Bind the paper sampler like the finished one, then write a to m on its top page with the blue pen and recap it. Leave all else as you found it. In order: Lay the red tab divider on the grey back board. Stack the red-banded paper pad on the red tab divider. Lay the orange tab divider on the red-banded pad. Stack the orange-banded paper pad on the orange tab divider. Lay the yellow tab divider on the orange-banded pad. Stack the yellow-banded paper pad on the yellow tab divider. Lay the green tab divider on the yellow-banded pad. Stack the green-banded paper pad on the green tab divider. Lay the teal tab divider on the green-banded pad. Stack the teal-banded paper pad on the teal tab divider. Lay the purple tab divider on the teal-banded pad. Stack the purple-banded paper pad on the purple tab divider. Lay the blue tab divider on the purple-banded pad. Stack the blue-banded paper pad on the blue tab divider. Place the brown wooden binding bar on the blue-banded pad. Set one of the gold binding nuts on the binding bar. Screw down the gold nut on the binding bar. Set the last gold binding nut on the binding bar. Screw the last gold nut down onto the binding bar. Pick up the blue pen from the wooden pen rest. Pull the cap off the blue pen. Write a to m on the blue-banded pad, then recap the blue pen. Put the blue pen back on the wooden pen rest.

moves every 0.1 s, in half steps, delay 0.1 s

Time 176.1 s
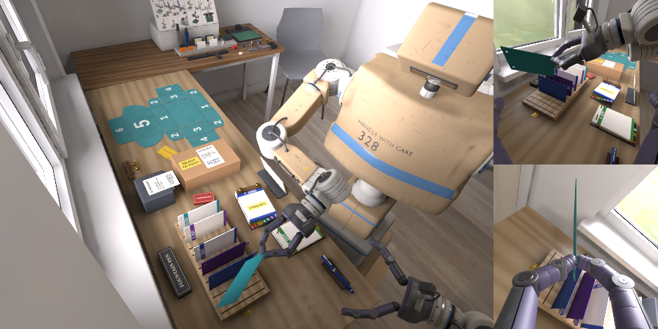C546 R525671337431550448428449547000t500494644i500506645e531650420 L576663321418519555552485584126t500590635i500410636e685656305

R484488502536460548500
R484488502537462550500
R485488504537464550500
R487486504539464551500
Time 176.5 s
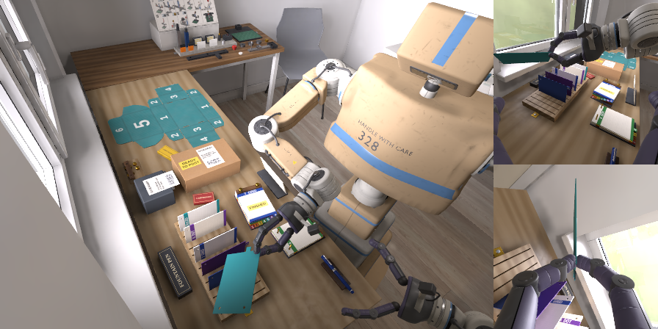C546 R520668336431538438449414503000t500494644i500506645e524648427 L576663321418519555552485584126t500590635i500410636e685656305

R488488503539466549500
R489488505537464552500
R491488507537466550500
R491488507537466552500
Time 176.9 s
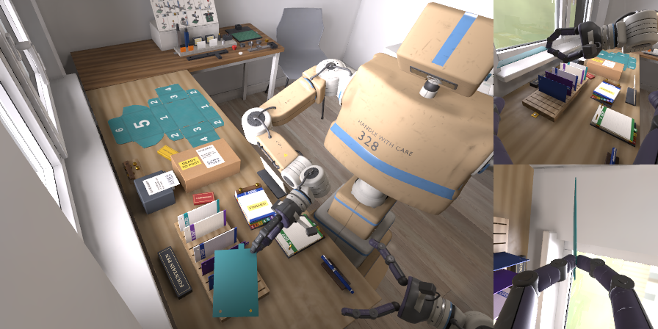C546 R517666336435531431490406468000t500494644i500506645e519645434 L576663321418519555552485584126t500590635i500410636e685656305

R492492508537468552500
R493492510535468552500
R495492512535468552500
R496494514537466552500
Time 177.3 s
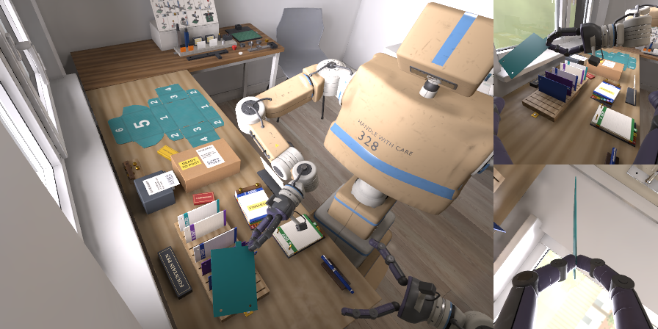C546 R516664337440526424531420448000t500494644i500506645e515640438 L576663321418519555552485584126t500590635i500410636e685656305

R498498515537468552500
R500500516535468552500
R501500518534466555500
R502502520534466555500
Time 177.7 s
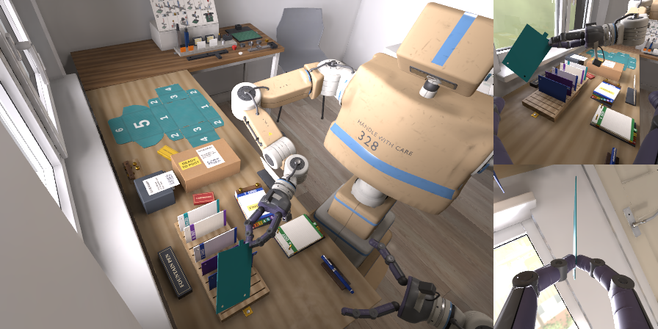C546 R516664340450525417570457444000t500494644i500506645e510631444 L576663321418519555552485584126t500590635i500410636e685656305

R502504522536466554500
R504504522536466554500
R505504524534466555500
R505506526532466555500
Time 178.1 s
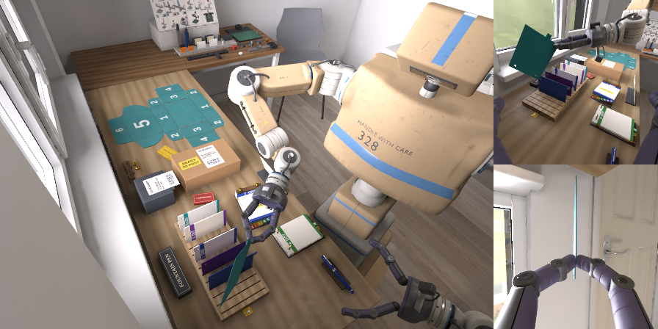C546 R516665344462530412592510463000t500494644i500506645e508619450 L576663321418519555552485584126t500590635i500410636e685656305

R506506528532464555500
R506506528530464554500e496488530 L499498504
R506508528530464554500e497492532 L485506513e485500500
R506508528530464554500e496494530 L469516523
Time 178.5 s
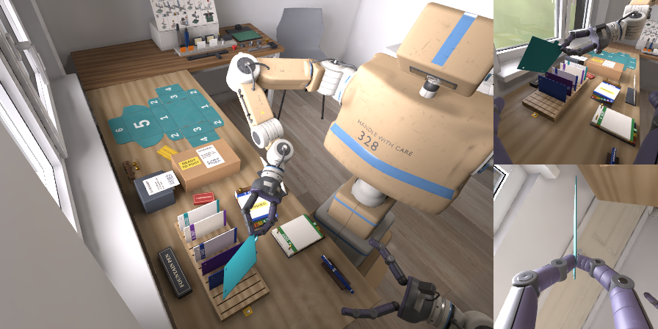C546 R518667349471535411586549491000t500494644i500506645e507615455 L576663321418519555552485584126t500590635i500410636e685657305

R508506529528462555500 L451528534
R511508530528460555500 L436540545
R511504530528458555500e500486523 L429542551
R514504527525458553500e500490523 L431542550
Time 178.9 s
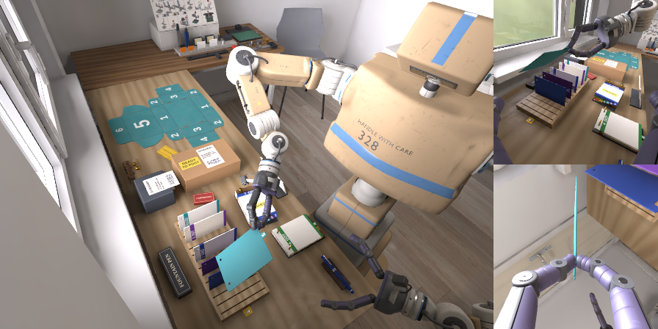C546 R519669355480544412556579526000t500494644i500506645e507612462 L565669328419519555553485583126t500590635i500410636e676660307

R520504526523456552500 L430542548
R525502522523454552500 L432540548
R532500518520452550500e502486506 L446530538
R540498516520448548500 L462522527
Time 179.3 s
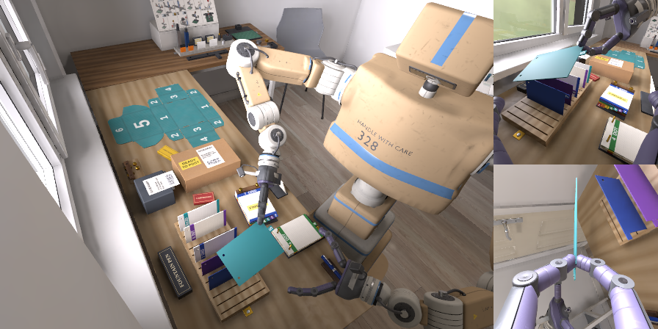C546 R523671361489553416509585552000t500494644i500506645e507609466 L550679338419519555553484583126t500590635i500410636e661665312

R547494514517446545500 L481510516
R553488512512446542500
R551486511508454535500
R542488509507466525500
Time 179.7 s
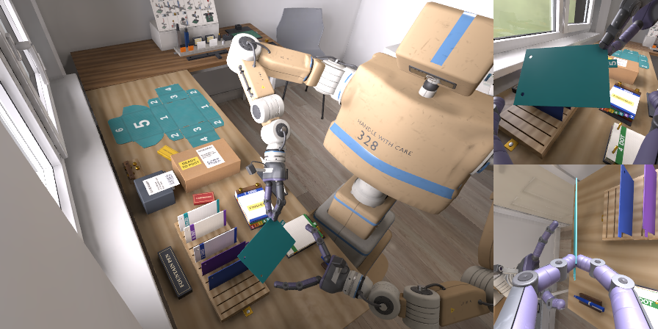C546 R533671364502561421458573555000t500494644i500506645e508605465 L544682342419519555553485584126t500590635i500410636e656666315

R524492506504482513500
hold
hold
hold
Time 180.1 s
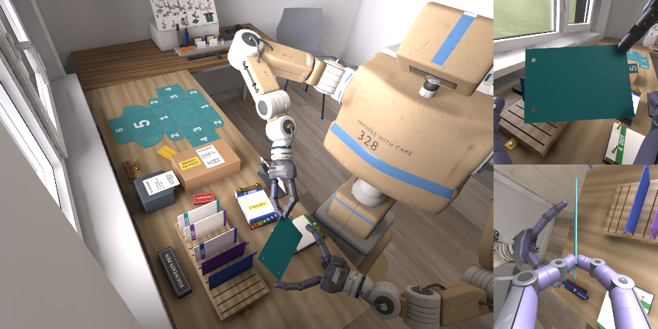C546 R539669365507564423441565549000t500494644i500506645e509602464 L544682342419519555552485584126t500590635i500410636e656666315

hold
R502498499
R504498499 L504498499
R504498499
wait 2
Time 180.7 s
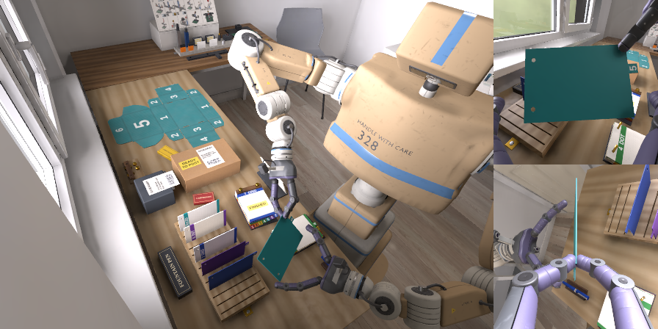C546 R539670365507564423442565549000t500494644i500506645e509602464 L544682341418519555552485584126t500590635i500410636e657666315

L492500508501500498500
L480504518503502497500
L470508525503502497500
L464508529
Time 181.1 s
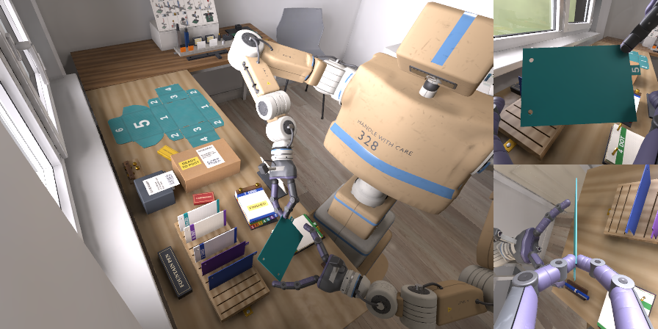C546 R539670365507564423442565549000t500494644i500506645e509602464 L542683343419520555553483583126t500590635i500410636e654666316

L470506525499500498500
L478504519
L490498509500500500500
hold
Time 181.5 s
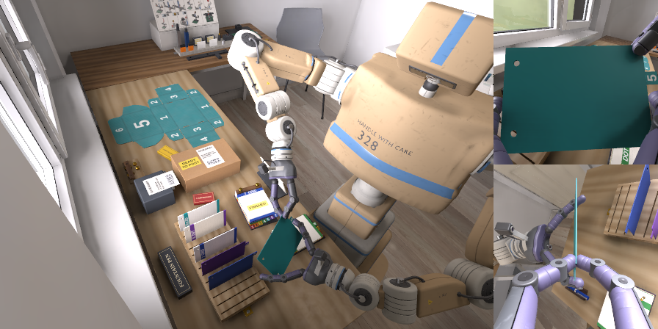C546 R539670365507564423442565549000t500494644i500506645e509602464 L535686348420521556553481583126t500590635i500410636e647665319

hold
Lt500496504i500507505
Lt500490507i500513508
Lt500489507i500513508
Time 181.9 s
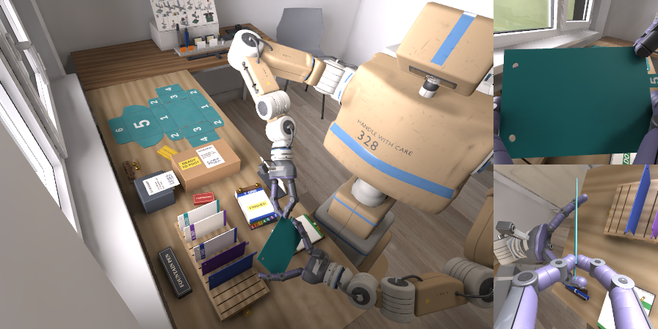C546 R539670365507564423442565549000t500494644i500506645e509602464 L535685348420520556553481583126t500589637i500412638e646665319

Lt500499500i500502501
Lt500499500i500503501
Lt500497501i500507502
Lt500495502
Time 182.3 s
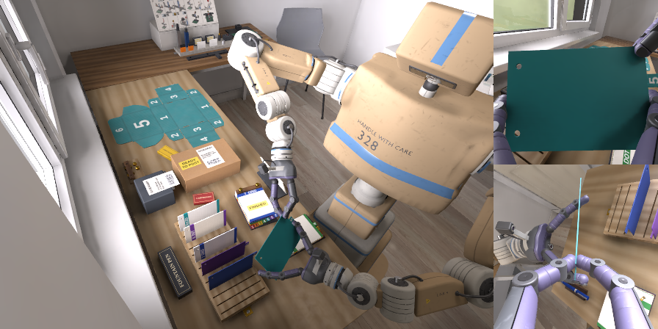C546 R539670365507564423442565549000t500494644i500505645e509602464 L535685348420520556553481583126t500585639i500417641e646665319

Lt500493504i500509504
hold
hold
hold
